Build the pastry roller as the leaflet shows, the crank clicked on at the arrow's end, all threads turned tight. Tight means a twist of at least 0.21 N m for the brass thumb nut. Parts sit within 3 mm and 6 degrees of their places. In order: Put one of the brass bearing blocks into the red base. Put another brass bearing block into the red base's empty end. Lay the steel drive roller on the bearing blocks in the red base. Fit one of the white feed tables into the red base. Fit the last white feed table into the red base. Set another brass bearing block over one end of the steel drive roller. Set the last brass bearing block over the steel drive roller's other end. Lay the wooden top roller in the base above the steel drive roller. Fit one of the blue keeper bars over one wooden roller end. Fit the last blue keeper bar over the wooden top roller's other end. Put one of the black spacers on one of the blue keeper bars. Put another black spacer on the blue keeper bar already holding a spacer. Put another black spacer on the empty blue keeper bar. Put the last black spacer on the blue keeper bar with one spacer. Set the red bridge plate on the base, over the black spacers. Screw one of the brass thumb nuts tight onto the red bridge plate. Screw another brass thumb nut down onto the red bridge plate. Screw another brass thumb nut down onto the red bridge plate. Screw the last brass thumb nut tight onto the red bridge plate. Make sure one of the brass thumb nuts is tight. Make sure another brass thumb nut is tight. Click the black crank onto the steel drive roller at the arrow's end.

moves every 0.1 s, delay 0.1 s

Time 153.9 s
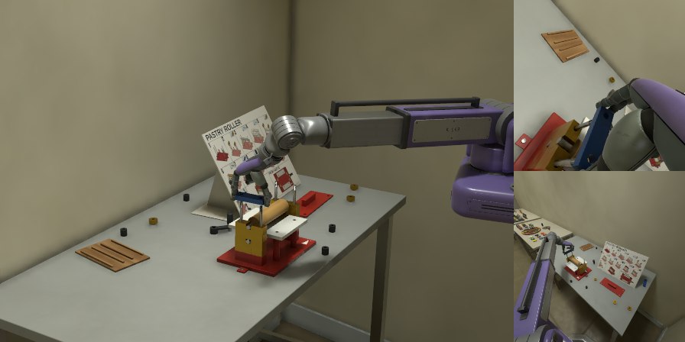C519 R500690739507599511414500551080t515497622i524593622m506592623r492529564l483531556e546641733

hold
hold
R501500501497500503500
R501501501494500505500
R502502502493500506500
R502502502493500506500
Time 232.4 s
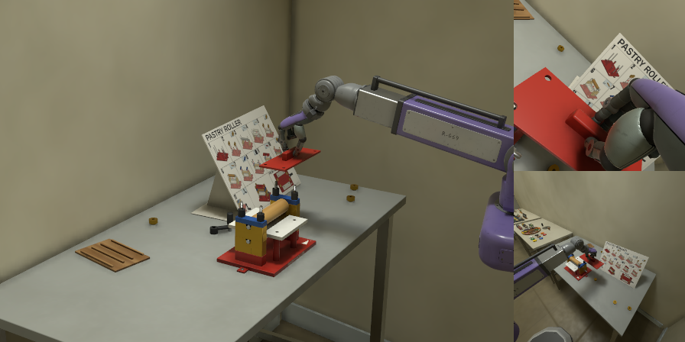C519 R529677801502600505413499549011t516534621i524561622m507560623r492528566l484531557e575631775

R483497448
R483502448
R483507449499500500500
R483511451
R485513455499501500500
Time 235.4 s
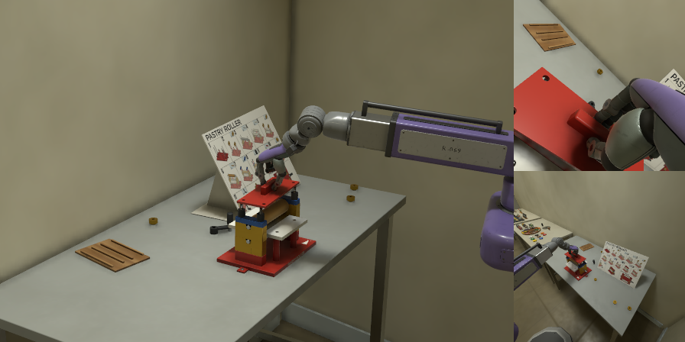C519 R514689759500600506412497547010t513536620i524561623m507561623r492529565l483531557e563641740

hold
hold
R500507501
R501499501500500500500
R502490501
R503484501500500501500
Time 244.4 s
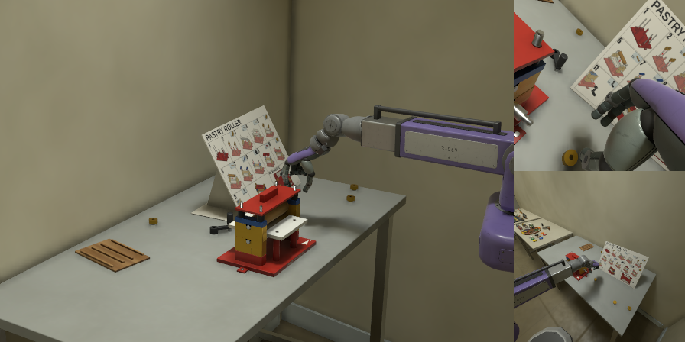C519 R536709810499600500408499539039t515520622i524575623m506575623r491532578l482532570e582656786

R509534519
R506522512
R503509505
hold
hold
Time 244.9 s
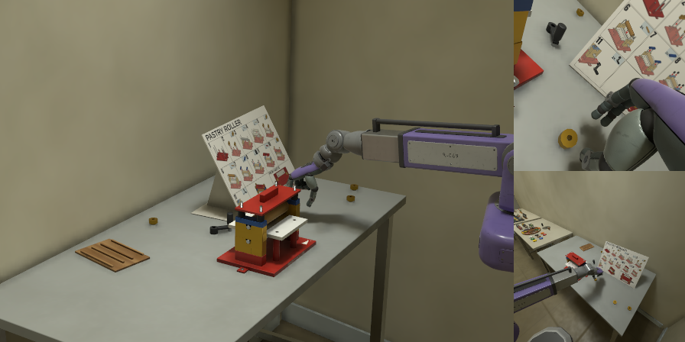C519 R539721817499600500408499539039t515520622i524575623m506575623r491532578l482532570e585668793

R501499500500499500500
R501499500
R500506497
R498518492
R497525491
R498524492
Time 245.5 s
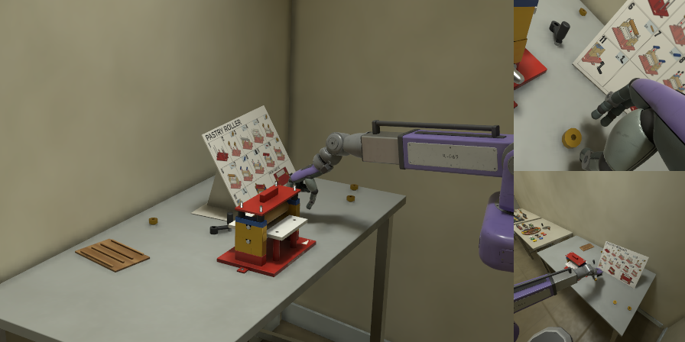C519 R539725816499600500408499538039t515520622i524575623m506575623r491532579l482532570e584670792

R499519495
R500516497
R501511499
hold
hold
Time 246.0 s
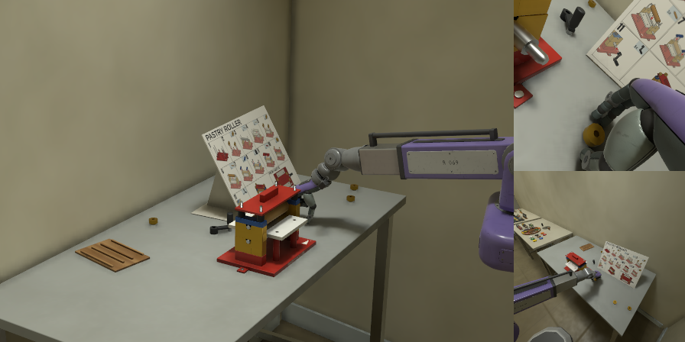C519 R538735813499600500408500538039t515520622i524575623m506575623r491532579l482532570e584679790

Rt500503500i500499500m500498500
Rt500506500i500496500m500495500
hold
Rt500505500i500496500m500495500
Rt500504500i500496500m500495500
Rt500504500m500495500
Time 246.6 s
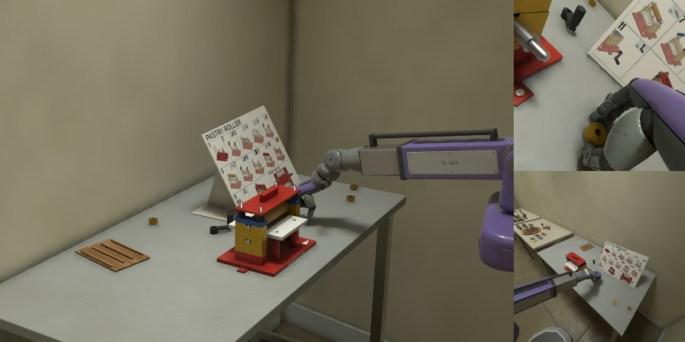C519 R538735813500600500408500538029t515526622i524571623m506570623r491532578l482532570e584679790

Rt500504500i500496500m500495500
Rt500504500i500496500m500495500
Rt500499500i500496500m501500500
Ri500496500m500501500
Rt500502499i499499500m500498499
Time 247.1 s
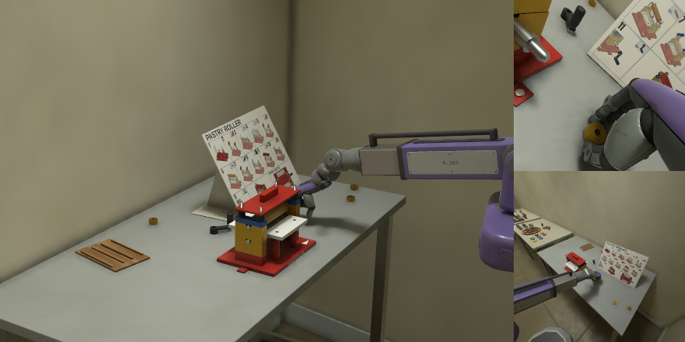C519 R538735813499600500408500538022t515528622i524566623m506565624r491532579l482532570e584679790

Rt501512497i499497499m499493498r500499498l500500499
Rt502520493i498494498m499489496r500499496l501499497
Rt502518494m500491497l502499496
R500496500i499493499r500499496l502500496
R500483499t501516495i499492498m500491496r500499496l502500496
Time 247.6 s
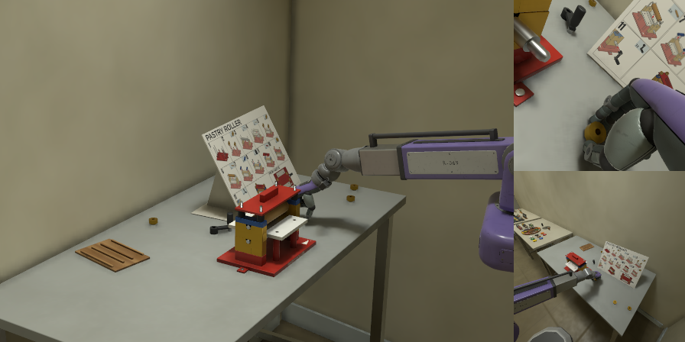C519 R538735813499600500408500538020t516530621i523565623m506564623r491531576l483531567e584679790

R499468498i499491498m500490496r500499496l501499496
R498458495500499499500t500516495r500499496l501499496
R495453491t500518494r500499496l500499496
R491453485500498500500t501521493i499490498m499489496r500499496
R488455479500497501500t501522491m499488495r500499496l500500498
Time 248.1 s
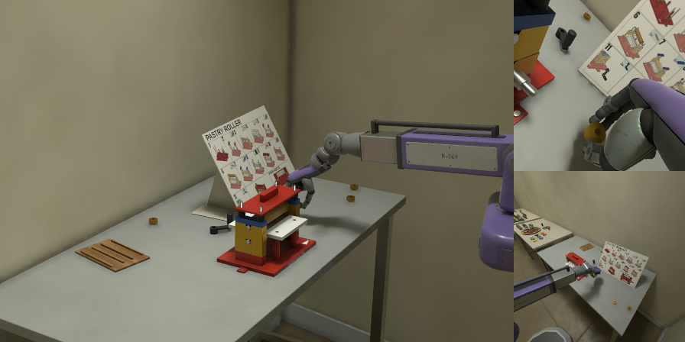C519 R537719811500600500407500538020t515530622i524565623m507564623r491529571l484530561e583666788

R486458475500497500500r500499496l500501498
R484460472500497500500t502521492i498489497r500500496
R482461470500496500500m499487495r500500496l500501499
R481462469499496500500
R481465468499496500500
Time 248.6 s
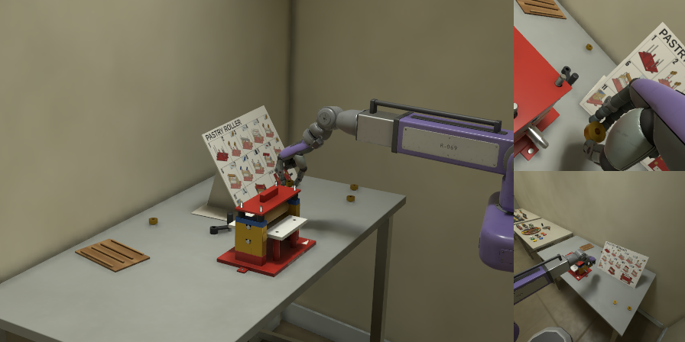C519 R529698799500600501405500533019t515531622i524565623m506564623r492528566l483531557e577648779

R481470468500496501500t501521492m500488495r500500497
R485486473500497501500
R489499480499497500500
R494504489
hold
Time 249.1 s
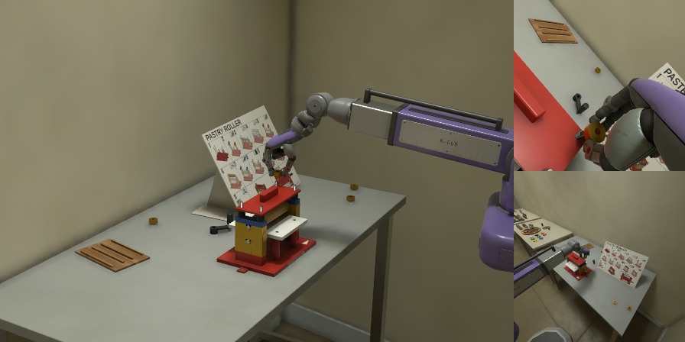C519 R520687784500600500404500527019t516531622i524565623m506564623r492528564l483531556e570639769

hold
R502499501500500501500
R502501502500500502500
R503503502500500503500
R503506501
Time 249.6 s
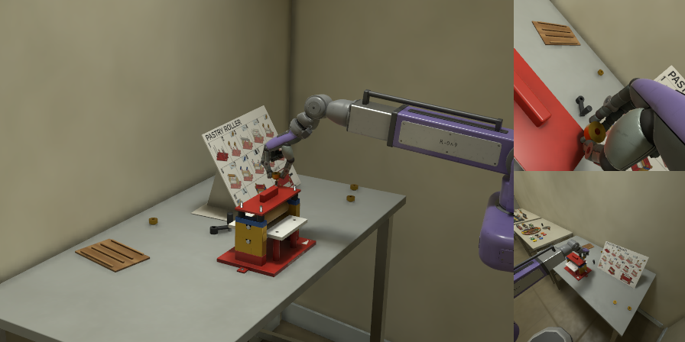C519 R519688783499600500403499526019t516531622i524565623m506564623r492528564l483531556e569640768

R502507501
R501509500
R501509500t499514495i499492498m500491496l501500500
hold
R501501501t500515495i499491498
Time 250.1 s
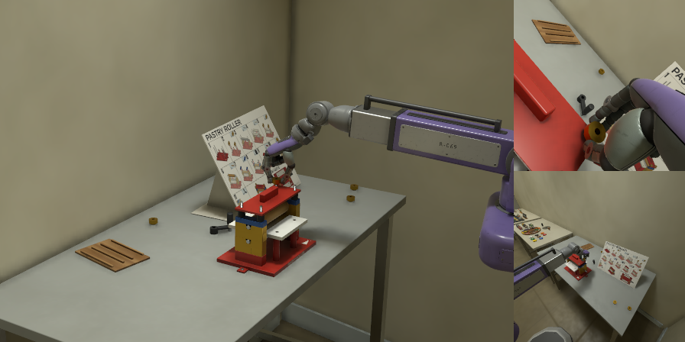C519 R519692784498600500403498526019t515531622i524565623m506564623r492528564l483531556e571644768

Rt500517494i499490498m499490496
Rt500519493i498489497m499489496l500500501
R501500500t501520492i498488497m499488495
R501500500500500499500t500510497i499494499m500494498r500500499
R500499499500500498500t501500500i501500500m501500500r500500501l501500500
R499498499500500498500t500499500i500501500m501501500r500500501
